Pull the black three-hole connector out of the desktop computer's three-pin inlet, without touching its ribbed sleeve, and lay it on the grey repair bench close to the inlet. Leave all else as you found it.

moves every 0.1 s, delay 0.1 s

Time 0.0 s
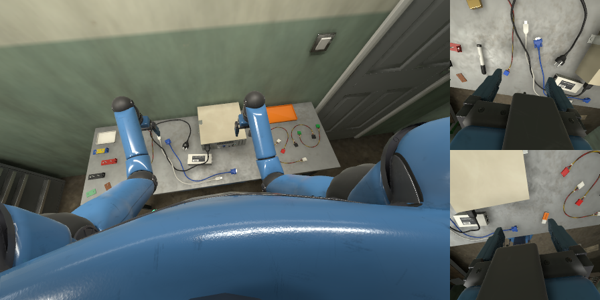C566 R523683355500600500599500516094e541648281 L398689354500600500599500516094e426641280

hold
R495502499501500500500
R487506497502500500496
R476511495504500501500
R466516493505500501493
R460519491506500501500
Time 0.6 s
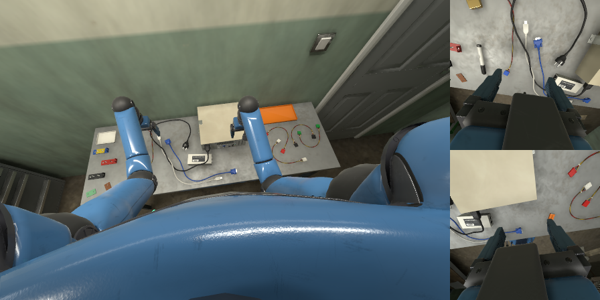C566 R515686354499600504599500516087e540649279 L398689354500600500599500516094e425641280

R457520491507500501497
R456520491508500502500
R456520491508500502497
R456521491507500502500
R456520492507500502500
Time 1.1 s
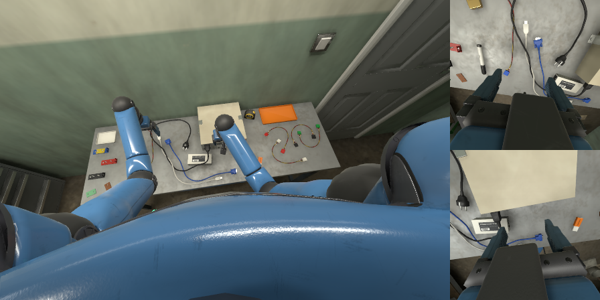C566 R492698349498598517599499515081e537650273 L398689354500600500599500516094e426641280

R458519492507500502500
R461517492507500501497
R470513494505500501500
R481508497503500501500
R490504498502500501500
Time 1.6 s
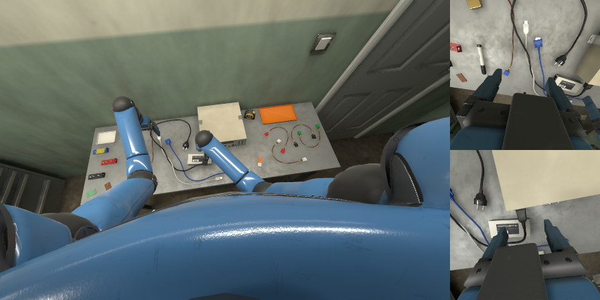C566 R472707345496596528599499515078e532649272 L398689354500600500599500516094e426641280

R497501499
hold
hold
R500501500500500500480
R501509503
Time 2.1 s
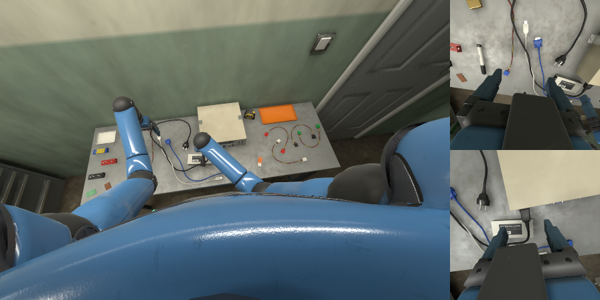C566 R470708345496595529599500515078e531649272 L398689354500600500599500516094e425641280

R502518506500500500466
R502523507
R501524507500500500482
R500519506
R500513504
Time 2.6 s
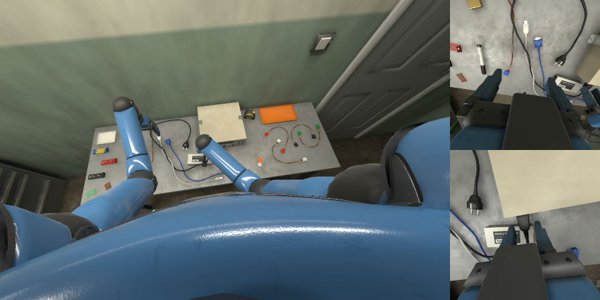C566 R471718348496596529599500515040e529648275 L398689354500600500599500516094e426641280

R500507502
hold
hold
R500499500500500500460
hold
hold
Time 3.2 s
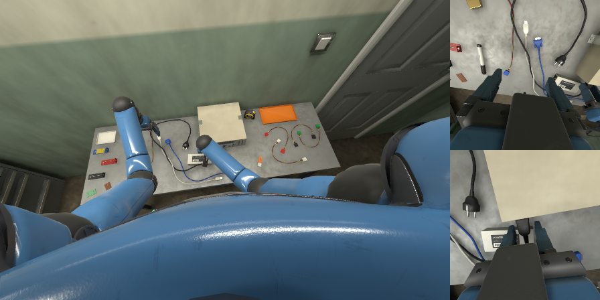C566 R471721349496596529599500515040e528647276 L398689354500600500599500516094e426641280

hold
hold
hold
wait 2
R501500495
R502500491
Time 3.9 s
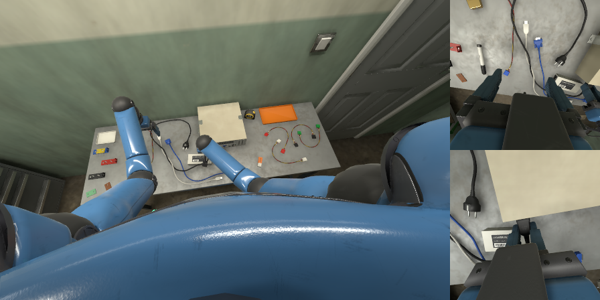C566 R471721349496596529599500515023e528647276 L398689354500600500599500516094e426641280

R503500486
R504499482
R504499479
R505499478
R504499481
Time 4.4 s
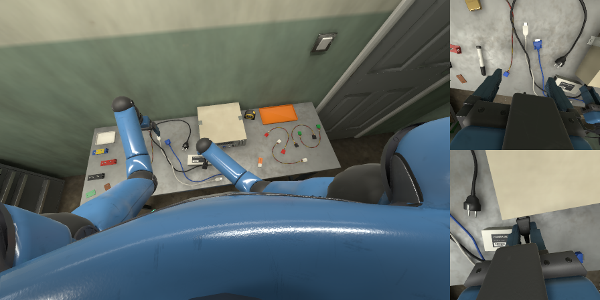C566 R471721345495595531599500515023e530648271 L398690353500600499599500516094e426640278

hold
hold
hold
hold
hold
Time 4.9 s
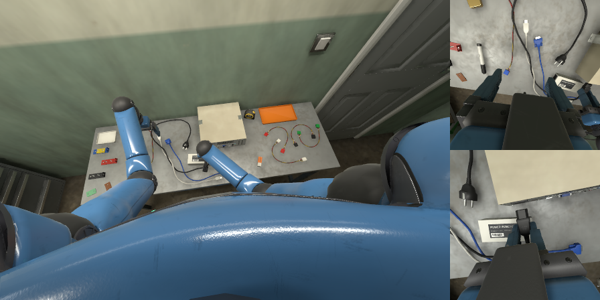C566 R472721342496596529599500515023e531649272 L398689354500600500599500516094e426641280

R500499499
R500498499
hold
hold
L500500501
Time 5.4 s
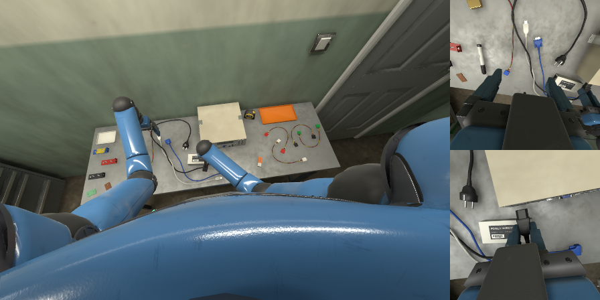C566 R471721343496595529599500515023e531649272 L398689354500600500599500516094e425641281

hold
R505501500500501500500
R514503499500503500500
R523505499500505501500
R530506499500506500500
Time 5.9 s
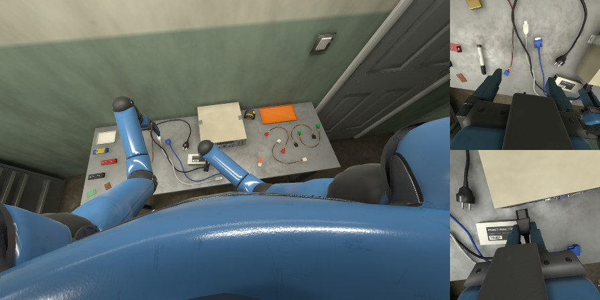C566 R474722343497596529599500513023e533649271 L398689354500600500599500516094e426641280

R531511500500506500500
R526517500500505500500
R516521500500503500500
R507523500
R502520500
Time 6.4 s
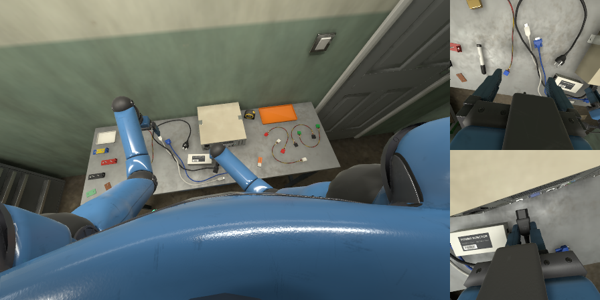C566 R488729343499596529600500503023e538650267 L397689354500600500599500516094e425641280

R500513499
R500507499
hold
hold
hold
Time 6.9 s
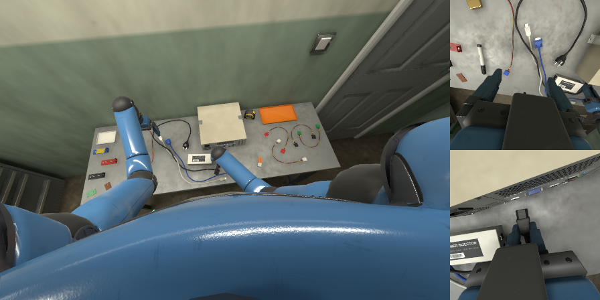C566 R488736343499596529600500503023e537650269 L398689354500600500599500516094e426641280

hold
hold
hold
R500500499
hold
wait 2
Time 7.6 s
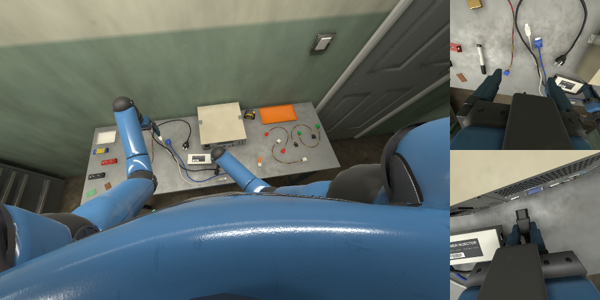C566 R488736342499596529600500503023e537650269 L398689354500600500599500516094e426641280

R500500500500500500513
hold
hold
hold
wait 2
R500495500
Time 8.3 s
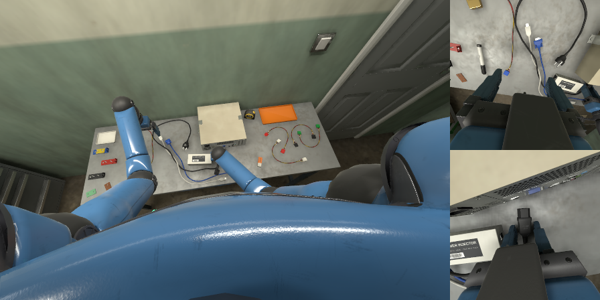C566 R488736342499596529600500503036e537650269 L398689354500600500599500516094e426641280

R500487500
R501478499500501500503
R501470498
R501464494500500499520
R501460488
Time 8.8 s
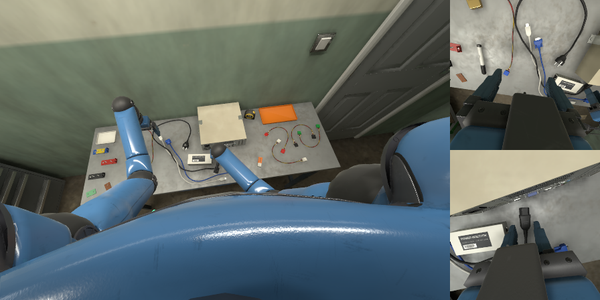C566 R488725342499596530600500502036e539651266 L398689354500600500599500516094e426641280

R502461484500500500533
R502465484
R502472487500500500509
R501481491
R501490495
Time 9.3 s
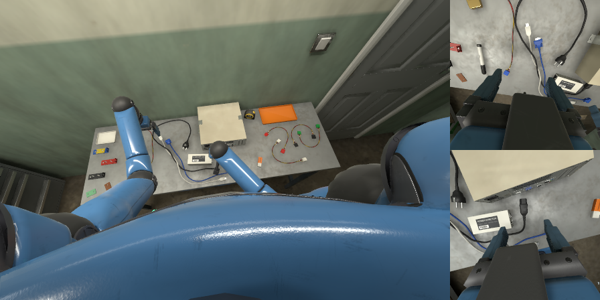C566 R489706335499595530600501503078e545652259 L398689354500600500599500516094e426641280

hold
hold
hold
hold
hold
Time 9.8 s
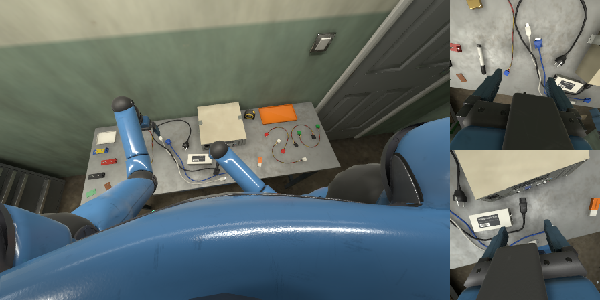C566 R490705334499595530600500503078e546652258 L398689354500600500599500516094e426641280

hold
hold
hold
hold
hold
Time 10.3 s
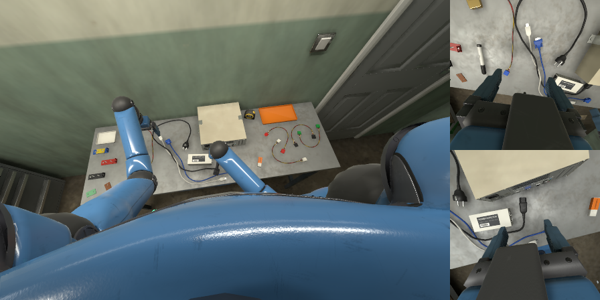C566 R490705334499595530600500503078e545652259 L398689354500600500599500516094e426641280

done
